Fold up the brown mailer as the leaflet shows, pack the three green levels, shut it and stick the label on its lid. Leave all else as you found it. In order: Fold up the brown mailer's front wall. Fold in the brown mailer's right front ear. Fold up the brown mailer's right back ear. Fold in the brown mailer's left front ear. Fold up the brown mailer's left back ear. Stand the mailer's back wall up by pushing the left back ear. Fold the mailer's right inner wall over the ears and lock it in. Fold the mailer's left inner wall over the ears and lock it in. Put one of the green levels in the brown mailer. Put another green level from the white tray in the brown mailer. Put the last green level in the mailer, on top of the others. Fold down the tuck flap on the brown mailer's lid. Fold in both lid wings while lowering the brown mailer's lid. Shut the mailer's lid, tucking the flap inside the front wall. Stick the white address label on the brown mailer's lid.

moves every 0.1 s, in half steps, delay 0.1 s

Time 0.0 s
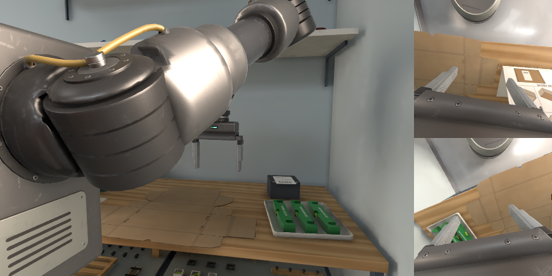C506 R506543430500600500406500534110e533461376 L409549456500600500406500534110e351469444

hold
R500494500 L500494500
R500482500e500482500 L500482500e500482500
R500464500e500464500 L500464500e500464500
R498450499e500452500 L501450498e500452500
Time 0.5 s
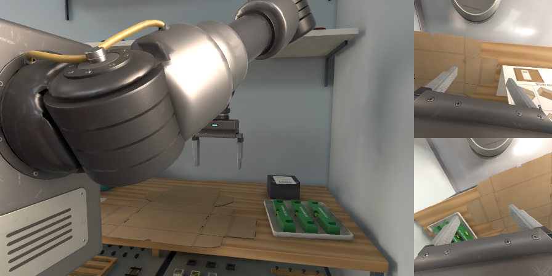C506 R506541431500600500406500534110e533460376 L409546456500600500406500534110e351468443

R499442497e498448499 L499442497e499448497
R501448498e498452499 L500448500e499452497
R500456500e500456500 L500456500e500458500
R500462500e500460500 L500462500e500460500
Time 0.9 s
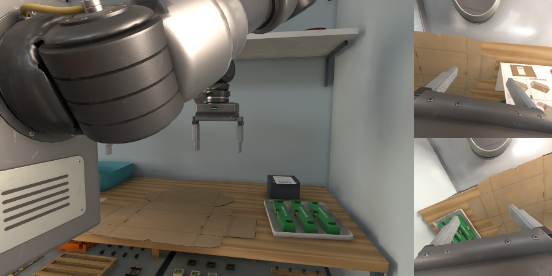C506 R506530430500600500406500534110e532449376 L409535456500600500406500534110e351458443

R499468502e501464503 L500468500e499464502
R500482500e503476503 Le501478503
L500496500
hold
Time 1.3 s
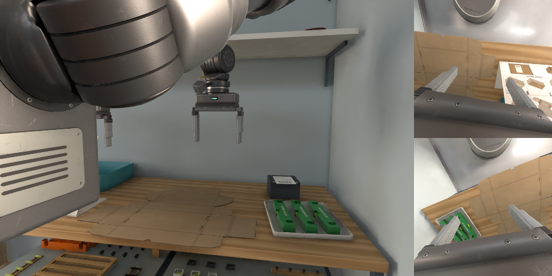C506 R506524430500600500406500534110e533442376 L409530456500600500406500534110e351451444

hold
hold
hold
B503500501
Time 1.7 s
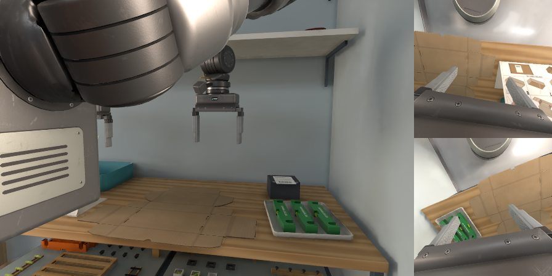C506 R506524430500600500406500534110e533442376 L409530456500600500406500534110e351451444

B514500504
B529500507
B542500511
B548501513
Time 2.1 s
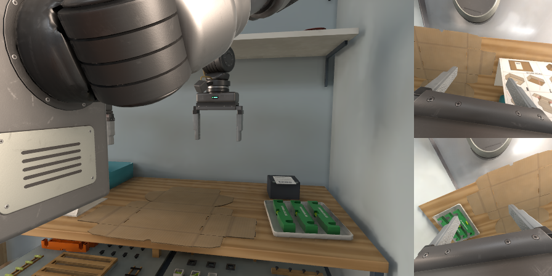C506 R507523438500600501406500533110e534442383 L410529463500600501405500533110e352451449

B548501513
B540500509
B527500505
L498492486
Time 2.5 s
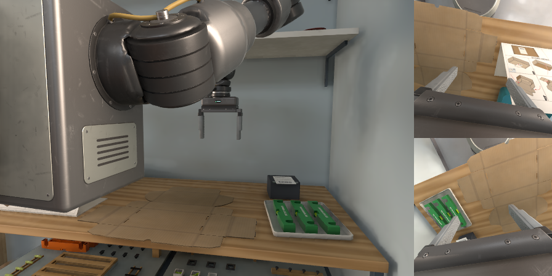C506 R509525463500600499404500530110e538442407 L412531484500600499404500530110e353451466

hold
hold
hold
hold
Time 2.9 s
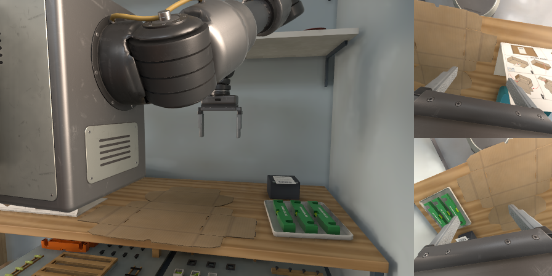C506 R509523461500600500404500529110e539442410 L411529482500600500404500529110e353450468

hold
hold
hold
hold
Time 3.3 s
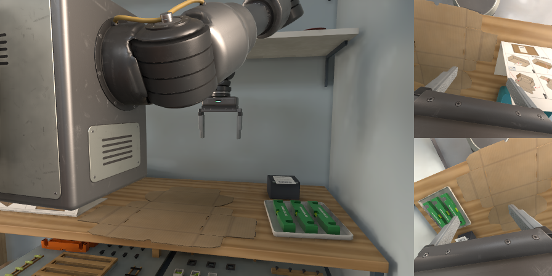C506 R509525463500600500404500529110e539442410 L412530484500600500404500529110e353451468

hold
hold
R478534481500476500487 L533532500500524500497e535494501
R453562454500452500474 L564560495500548500495e572492501
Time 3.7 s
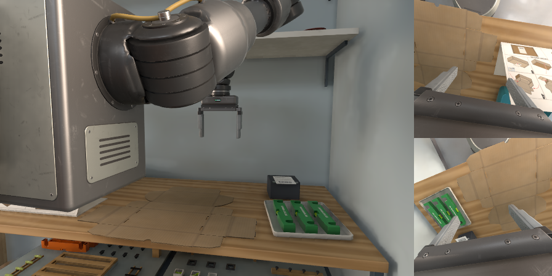C506 R509525462500600500404500528110e539442409 L412530483500600500405500531110e353451468

R443576438500442500500 L579572491500560500500e589506504
R444576436499440502474 L581572491500562500497e587526507
R440576439499438502500 L579576492500564500500e587540507
R437576440500436500485 L576578493501566498497e584546504
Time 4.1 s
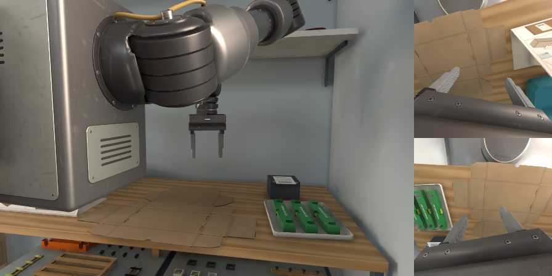C506 R497540449500600500401500486071e540447412 L428545482499600500426500567102e370452469

R440576444500436500500 L574574497502562492500e567546503
R441574442499436502486 L575572495503560484497
R445570443499442502500 L573566494506556474500
R447566447500448500486 L571564493506552463497
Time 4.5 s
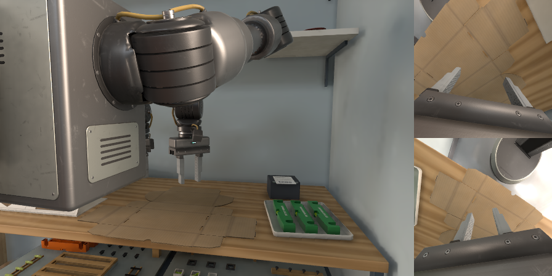C506 R485556437500600500417500444043e536456419 L443561481506600500463502593096e384462470

R448564450500450500500 L571562493504552458500
R448562451500452500486 L570562493503552455497
R450562450500450500500e446550536 L570562493504554453500e476578513
R452562451500448500485e442552535 L565558493506552454500e483580508
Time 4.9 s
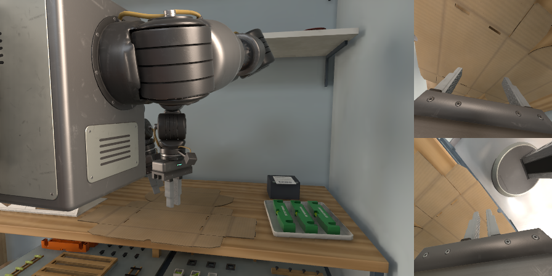C506 R474570427500600500443500418015e527466426 L458574479534594495501505600090e382476473

R452562451500448500500e438560533 L541536497505534469500e485552504
R454558452500450500500e441560528 L516512499502514486500e492524503
R469538468500468500500 Le495504502
R489514486500488500500
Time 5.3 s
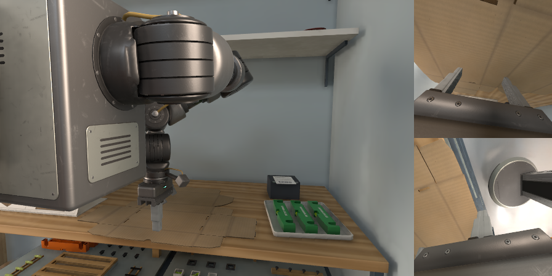C506 R465582417500600500476500403000e514478433 L466581479548587489523500597090e380487474

hold
hold
hold
hold
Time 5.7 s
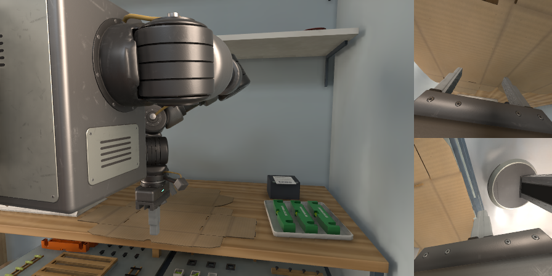C506 R464583416500600500478500402000e512480434 L466580479549587489522500597090e379487474

R500528509 L512532497
R504556515 L527560495
R506558516 L524562496
R506538511 L513540501
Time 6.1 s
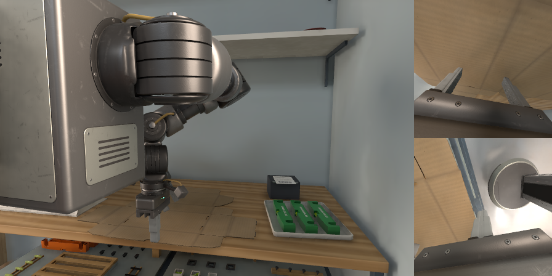C506 R465590418500600500478500403000e513486434 L469588478549587489522500597090e383492473

R501518507 L500532500
R498504508 L496528498
R502500514 L496532498
R508500521
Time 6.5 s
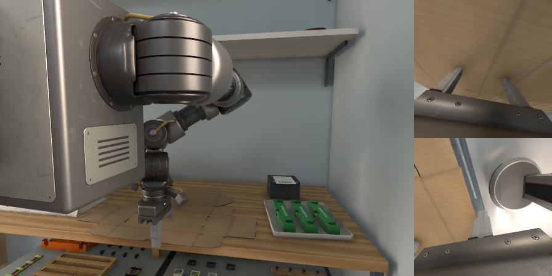C506 R465593420500600500478500403000e514490433 L470591479550586489522500597090e385497472

R507498519
R504492511
R503482512
R504472515e499468502
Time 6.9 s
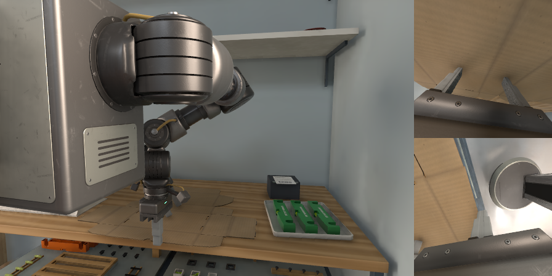C506 R465592421500600500478500403000e515489433 L470591479550586489522500597090e385497472

R506464520e503458499
R506460525e505454498
R508462530
R510464536
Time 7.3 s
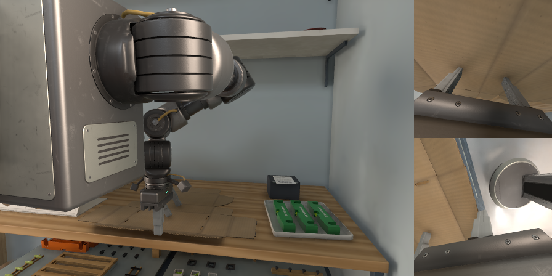C506 R466585423500600499478499403000e516483433 L470591479550586489522500597090e385497472

R511470543
R513476548
R514486555
R518496561
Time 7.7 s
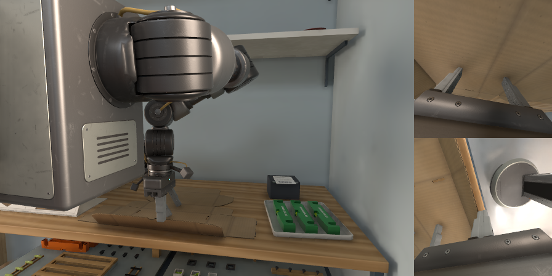C506 R467578429500600499478499402000e518476432 L470591479550586489522500597090e385497472

R523506568
R529512566
R532516559
R535520554
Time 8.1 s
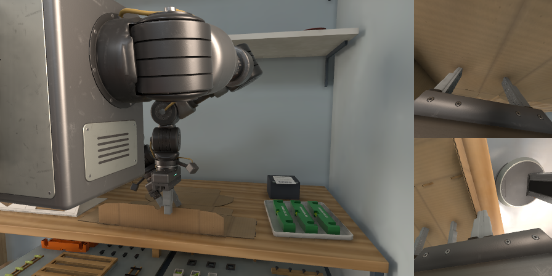C506 R471578440500600500478500403000e520475431 L470591479550586489522500597090e385497472

R534526546e505510498
R528530539
R519522526
hold
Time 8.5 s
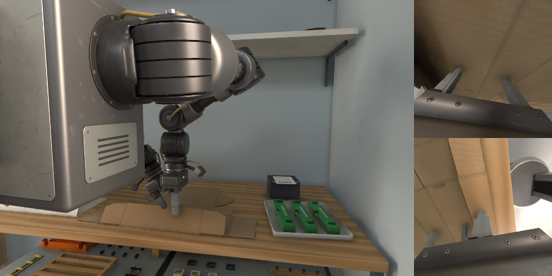C506 R475583448500600500478500402000e522477431 L470591479550586489522500597090e385497472

hold
hold
hold
R510490489
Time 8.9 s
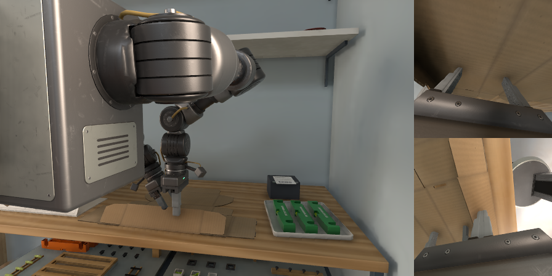C506 R475583448499600500478500402000e522478430 L470591479550586489522500597090e385497472

R509476471
R506474459
R506482454
R508494455
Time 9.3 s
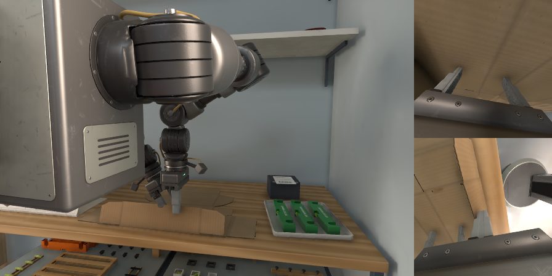C506 R476578441500600501478500403000e525475429 L470591479550586489522500597090e385497472

R511502457
R519506460
R527510460498500499540
R538518447497500501540e534510483
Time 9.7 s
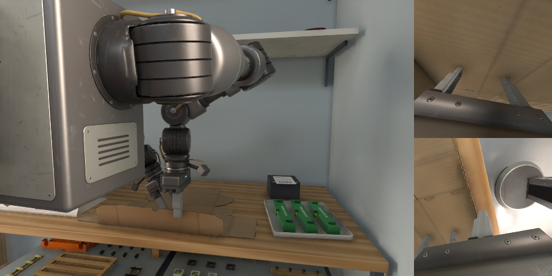C506 R479578432500600501478501403000e528475428 L470591479550586489522500597090e385497472

R542524433499500502540e541516479
R551528429500500500540
R556530431498500499540
R565534440498500499540e576554449 Le506516496
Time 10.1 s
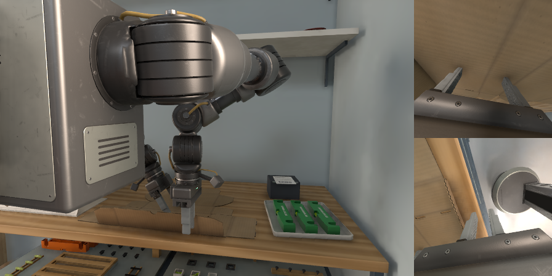C506 R488583418500600501478501403034e536478423 L470591479550586489522500597090e385497472

R568534454499500502540
R555528495500500500530
R535520534
R521516558498500499500
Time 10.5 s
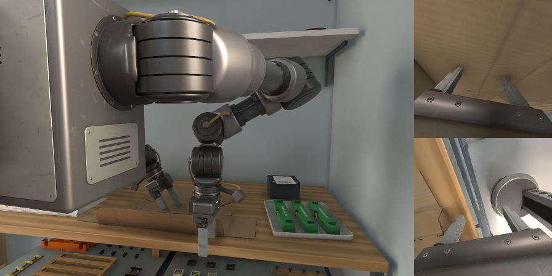C506 R500589412500600501478501403085e551487413 L470591479550586489522500597090e385497472

R517514563
R514510568
R506506573
R485502575
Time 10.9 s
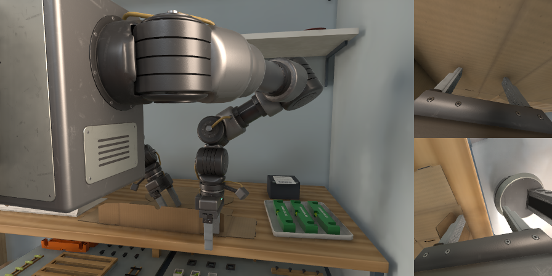C506 R503591424500600500478500403085e552487412 L470591479550586489522500597090e385497472

R463502569
R450502552e445498543
R445502534500500500460
R443502524500500500460
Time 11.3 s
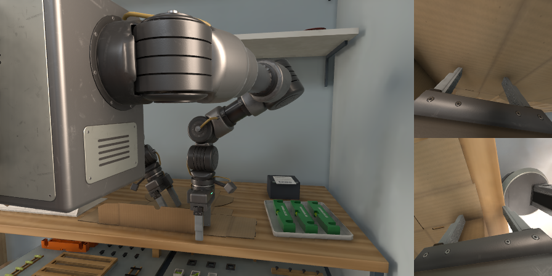C506 R495591436500600500478500403085e544487419 L470591479550586489522500597090e385497472

R443504518500500500460
R464502512500500500460
R486502507499500502460
R500502504499500502460
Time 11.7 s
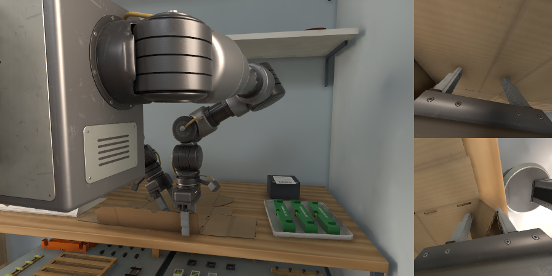C506 R485591438501600500477500403047e534488425 L470591479550586489522500597090e385497472

R505504504500500500490
R503504503500500500490
R503502503500500500493
hold
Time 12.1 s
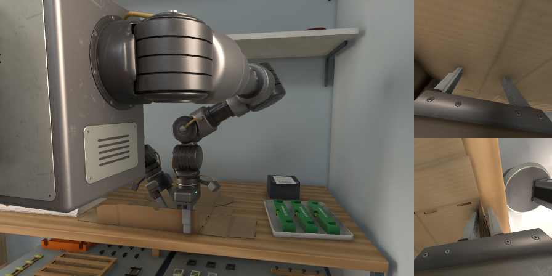C506 R485591438500600500477500403028e534488425 L470591479550586489522500597090e385497472

R503502503499500502488
hold
R500504500497498501500
hold
hold
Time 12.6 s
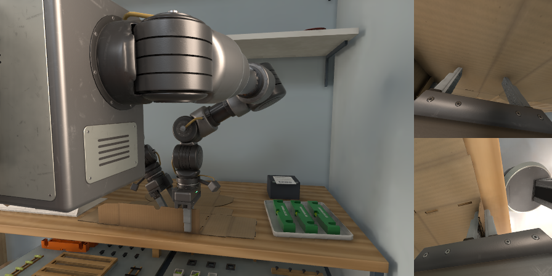C506 R485591439500600501477501403009e534488425 L470591479550586489522500597090e385497472

R504502502497500501540
R505498504497500501540
R513486515498500499540
R517470521500500500540
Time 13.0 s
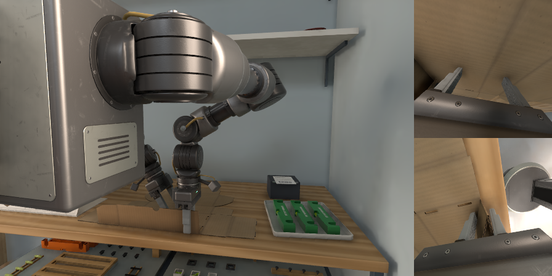C506 R486590439500600500477500403038e535488425 L470591479550586489522500597090e385497472

R517440521499500502534e513442491
R517414517499498502511e516424485
R525410518498488499500
R537424526498476499460
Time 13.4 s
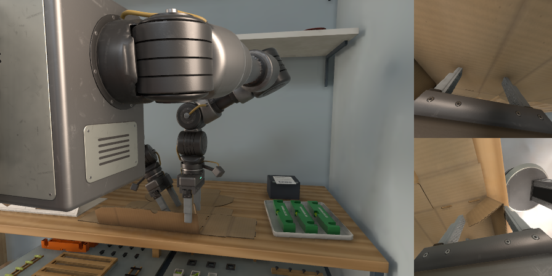C506 R488578442500600500478500402085e537477423 L470591479550586489522500597090e385497472

R557462544500450500500
R576498560500426500460
R588520567498410499463e517496488
R587526569498406499466e503498497
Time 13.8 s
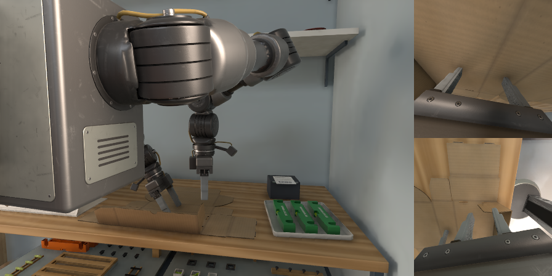C506 R499569449500600500511500401034e542469419 L470591479550586489522500597090e385497472

R579530568500410500500e498512504
R570536563500416500500e502534505
R564546561500422500500e498548510
R558552560500426500500e488558516
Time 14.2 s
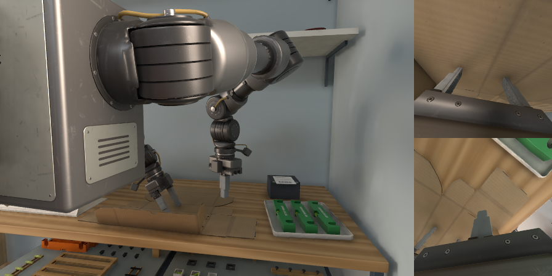C506 R515574463500600500568500426000e542472419 L470591479550586489522500597090e385497472

R552556559500426500500e479556521
R545554554503430499500e476556518
R530538536503454499500e486540511
R513518515500482500500
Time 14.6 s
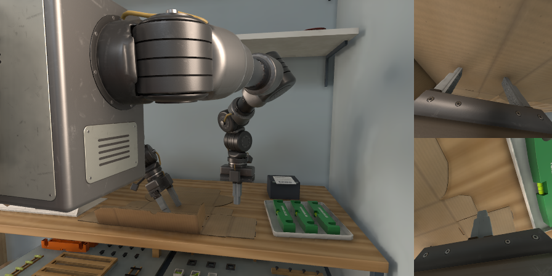C506 R526584474500600500595500470000e539484423 L470591479550586489522500597090e385497472

hold
hold
hold
hold
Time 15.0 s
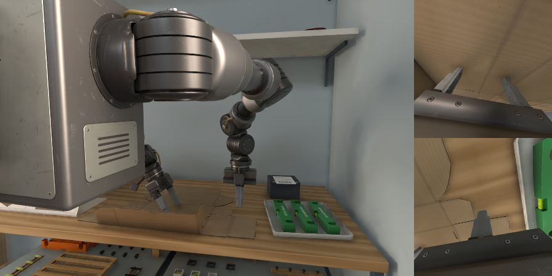C506 R527586475500600500597500477000e538486423 L470591479550586489522500597090e385497472

hold
R501506507
R501508507
R501508507
hold
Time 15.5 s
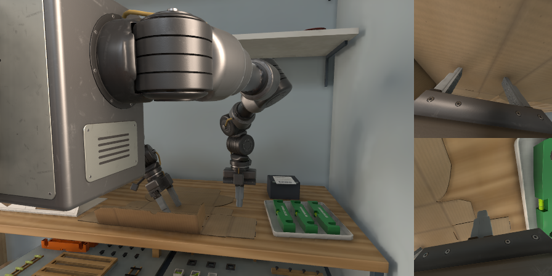C506 R527586476500600500597500477000e537486423 L470591479550586489522500597090e385497472

hold
hold
R496524505
R491542505
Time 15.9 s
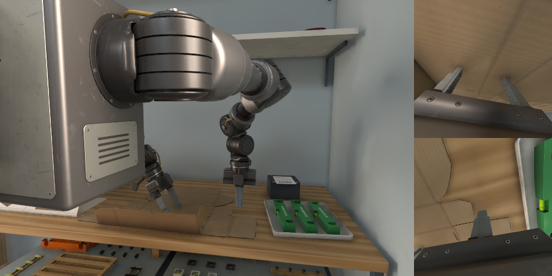C506 R527587476500600500597500477000e537486424 L470591479550586489522500597090e385497472

R490542507
R492528507
R493516506
R491508505
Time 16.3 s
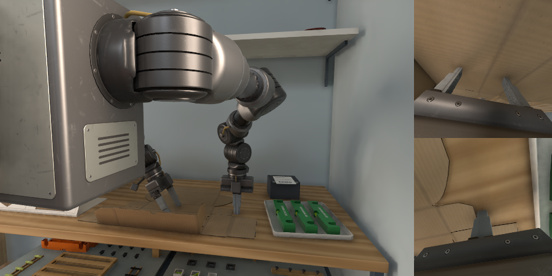C506 R525593476500600500597500477000e534491425 L470591479550586489522500597090e385497472

R484508506
R481506509
R483504508
R490498507
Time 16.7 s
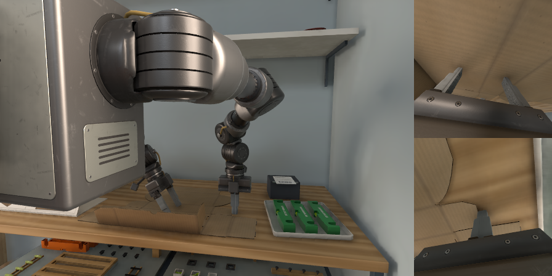C506 R523593477501600500597499477000e533491426 L470591479550586489522500597090e385497472

R488484508
R485472508
R480464510
R475464511
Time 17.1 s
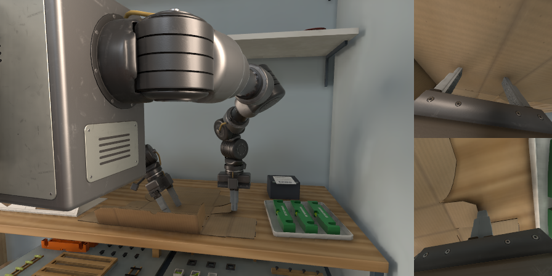C506 R523589477501600500597499477000e533489426 L470591479550586489522500597090e385497472

R468466512
R463472514
R458478514
R456486515
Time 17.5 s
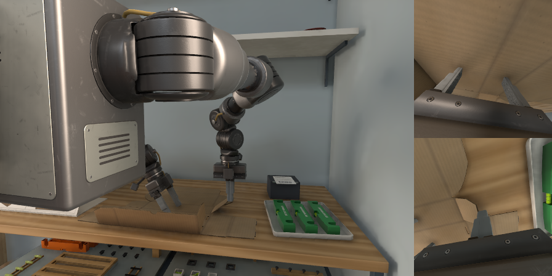C506 R519581478502600500597498477000e533484426 L470591479550586489522500597090e385497472

R450500517
R448508518
R445506519504500500500
R438508520507500499500
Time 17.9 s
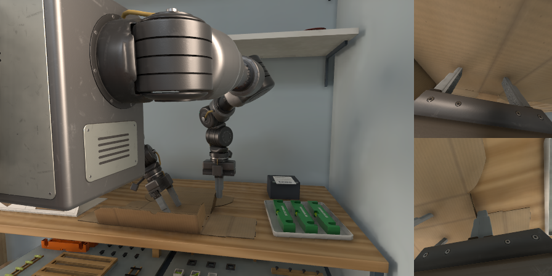C506 R508580480500600500597500478000e528483428 L470591479550586489522500597090e385497472

R438520520509500500500
R443534518509500500500
R456544515507500499500
R471546511505500498500
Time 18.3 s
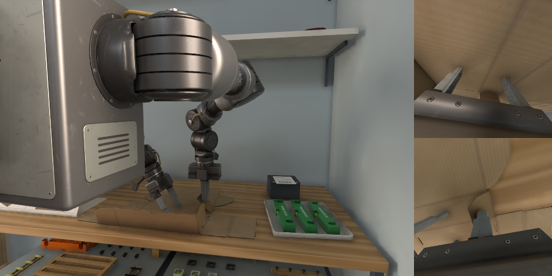C506 R496584483501600507597500477000e522486431 L470591479550586489522500597090e385497472

R483542508
R493534506
R497522505
hold
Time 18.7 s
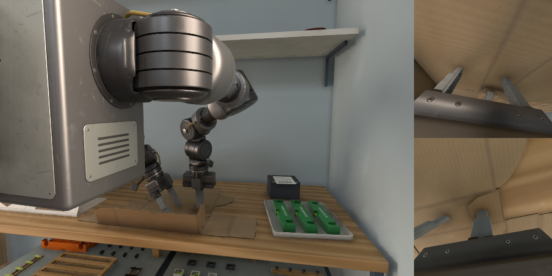C506 R493591484502600508597500477000e518491432 L470591479550586489522500597090e385497472

hold
R507488503
R514466502
R527454499
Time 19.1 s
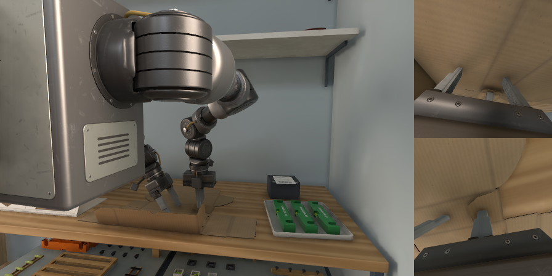C506 R493589484502600508597500477000e518491432 L470591479550586489522500597090e385497472

R537456495e536458488 L496528498
R543468493e536464484 L496508498e503492499
R543480493 L492480498e494472504
R538488494 L471446502e471444511
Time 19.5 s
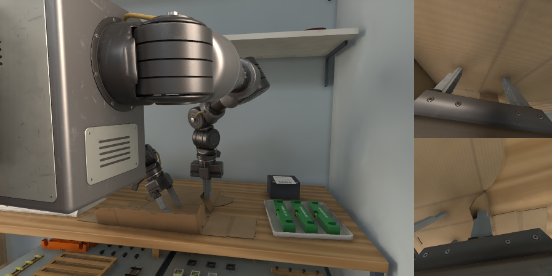C506 R500580482502600509597500477000e525483430 L470591478549586489522500597090e385496472

R532486488500500500510 L448418502501500503500e444430516
R512456475500500500506 L431424488502500510500
R487432465503500499540 L426444470504500520500
R452444466512500497533 L419456456507500528500e479420497
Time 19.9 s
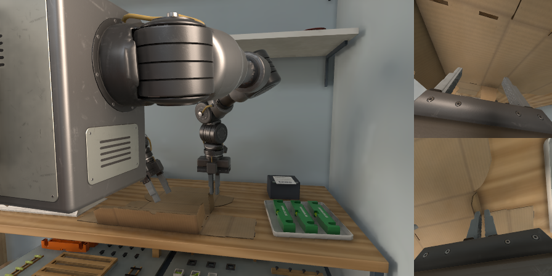C506 R505574479502600509597500477010e531479426 L459577477545589490522500598090e376484474

R420480467522500495540 L412462443507500532497e493420492
R402512470528498493540 L408466433506502534500e496426489
R406530474529500494540 L409472429505502531500e501436487
R424554478529500494537 L415482421505500527500
